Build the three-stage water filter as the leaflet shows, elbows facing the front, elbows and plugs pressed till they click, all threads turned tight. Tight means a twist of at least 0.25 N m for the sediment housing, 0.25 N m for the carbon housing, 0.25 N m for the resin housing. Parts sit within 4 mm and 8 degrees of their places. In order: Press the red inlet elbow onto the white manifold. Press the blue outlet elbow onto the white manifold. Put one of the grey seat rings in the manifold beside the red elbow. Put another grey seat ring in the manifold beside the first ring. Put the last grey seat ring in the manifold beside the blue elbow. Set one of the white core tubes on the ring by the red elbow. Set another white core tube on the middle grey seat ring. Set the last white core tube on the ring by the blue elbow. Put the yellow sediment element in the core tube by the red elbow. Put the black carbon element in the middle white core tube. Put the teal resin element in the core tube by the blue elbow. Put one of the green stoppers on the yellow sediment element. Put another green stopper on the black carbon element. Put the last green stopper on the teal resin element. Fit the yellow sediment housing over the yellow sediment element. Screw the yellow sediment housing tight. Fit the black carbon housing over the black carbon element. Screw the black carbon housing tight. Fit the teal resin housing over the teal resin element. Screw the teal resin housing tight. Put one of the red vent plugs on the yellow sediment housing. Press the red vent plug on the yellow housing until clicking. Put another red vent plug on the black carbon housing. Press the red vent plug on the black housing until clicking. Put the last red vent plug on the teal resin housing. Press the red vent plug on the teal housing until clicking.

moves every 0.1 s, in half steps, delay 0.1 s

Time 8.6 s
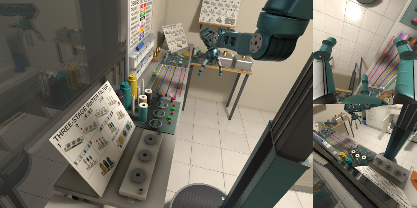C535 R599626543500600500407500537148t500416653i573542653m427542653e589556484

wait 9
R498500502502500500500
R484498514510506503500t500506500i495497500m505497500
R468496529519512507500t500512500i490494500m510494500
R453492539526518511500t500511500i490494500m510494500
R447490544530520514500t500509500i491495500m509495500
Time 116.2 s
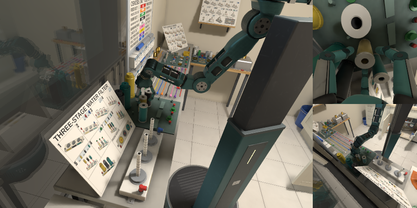C535 R493652480500600499549500413062t500461652i534519652m466520652e566607459

R500500500t500503500i498499500m502499500
Rt500513496i483490494m517490494
Rt500502500i498499500m502499500
Rt500503501i497498501m503498501
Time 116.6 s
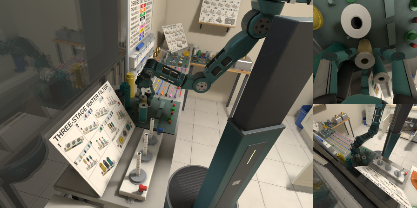C535 R493652480500600499549500413048t500467652i528516652m472516652e566607459

Rt500510497i487492495m513492495
Rt500531485i464479476m537479476
Rt500543471i452472455m548472455
Rt500538476i456475462m545474462
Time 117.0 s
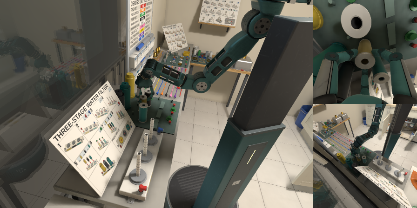C535 R493652480500600499549499413039t500472651i523513651m476514651e566607459

Rt500535479i459476467m543475465
Rt500533481i461477469m541476468
Rt500532482i461478470m541476469
R500496500t500531483i462478472m541477470
R500484500
R500466500
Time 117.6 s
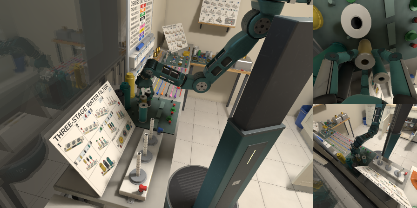C535 R493652480500600499549499413037t500473650i522513650m476514651e566607459

R500444498i462479472m540477470
R499424496502498500500
R496406488502496500500
R495396480500494500500
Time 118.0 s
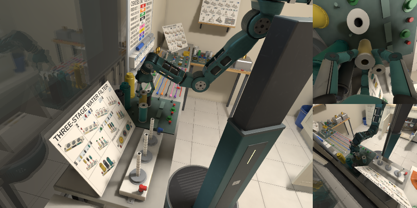C535 R493641480500600500550500413037t500473651i522513650m476514651e564605459

R493394467498492500500
R490398453500488498500
R485412435500482498500
R483426420500476498500
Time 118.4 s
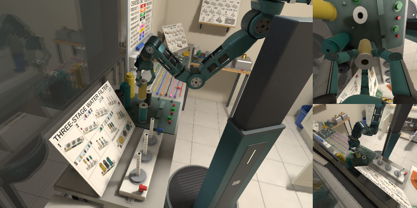C535 R491620474500600500554500416037t500473651i522513650m476514651e556600457

R481446406500474500500t500530484i462479473
R478462398500472500500
R477478394498472500500i462480473
R479486390498470500500i462480473
